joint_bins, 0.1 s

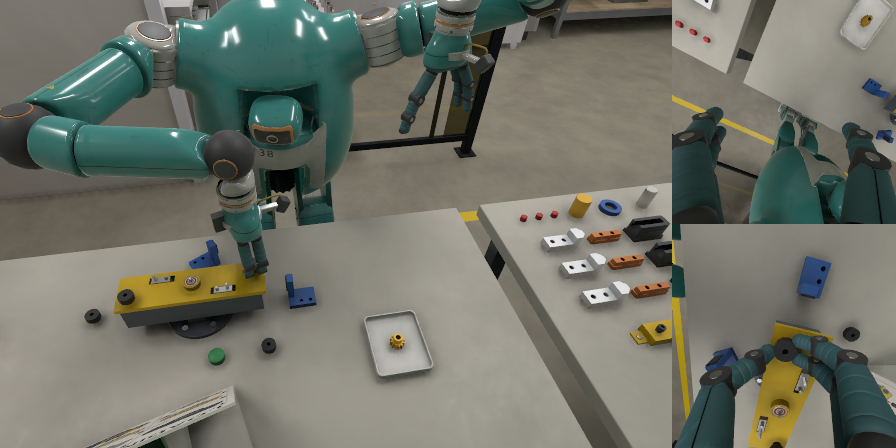R joints 92 51 -71 110 -88 89 -118, 419 -95 953, 0 0 -100, 96 28 0, 17, tips 0 -18 145, 12 17 146, -12 16 146. L joints 109 95 -61 128 -55 102 -2, 300 270 1152, 1 0 -100, 42 -91 1, 126, tips 0 75 145, 12 -74 147, -12 -74 147. Torso joints 471. Base. Camera 939 -50 1548, -69 15 -70, 20 98 2

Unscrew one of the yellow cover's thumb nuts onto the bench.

128 128 128 129 128 128 117 6 128 124 129 128 131 129 128 130 129 128 128 128 128 128 128 128 255 128 128 128 128 128 128 128 128 128 128 128 128 128
